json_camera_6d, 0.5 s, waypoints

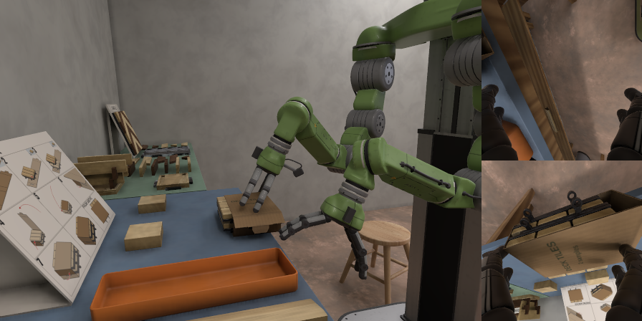R 31 103 824, -44 88 19, -13 15 -98, 126, tips 19 -85 139, 18 91 136, -18 88 138, -18 -88 138. L 180 218 682, -43 90 9, 90 43 -4, 126, tips 18 96 131, 18 -97 132, -18 -96 132, -18 95 133. Base. Camera 1125, -4 -98 -19
{"right": {"position": [0.031, 0.103, 0.824], "rotation": [0.890, 0.454, -0.050, -0.131, 0.150, -0.980], "gripper": 0.126, "thumb": [0.019, -0.085, 0.139], "index": [0.018, 0.091, 0.136], "middle": [-0.018, 0.088, 0.138], "ring": [-0.018, -0.088, 0.138]}, "left": {"position": [0.180, 0.218, 0.682], "rotation": [0.071, -0.067, 0.995, 0.900, 0.433, -0.035], "gripper": 0.126, "thumb": [0.018, 0.096, 0.131], "index": [0.018, -0.097, 0.132], "middle": [-0.018, -0.096, 0.132], "ring": [-0.018, 0.095, 0.133]}, "base": [0.000, 0.000, 0.000]}

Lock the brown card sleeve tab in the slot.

{"right": {"position": [0.031, 0.101, 0.825], "rotation": [0.887, 0.456, -0.066, -0.132, 0.114, -0.985], "gripper": 0.126, "thumb": [0.018, -0.087, 0.138], "index": [0.018, 0.084, 0.141], "middle": [-0.018, 0.088, 0.138], "ring": [-0.018, -0.088, 0.138]}, "left": {"position": [0.170, 0.209, 0.692], "rotation": [0.072, -0.068, 0.995, 0.901, 0.433, -0.035], "gripper": 0.126, "thumb": [0.018, 0.096, 0.131], "index": [0.018, -0.096, 0.132], "middle": [-0.018, -0.096, 0.132], "ring": [-0.018, 0.096, 0.132]}, "base": [0.000, 0.000, 0.000]}
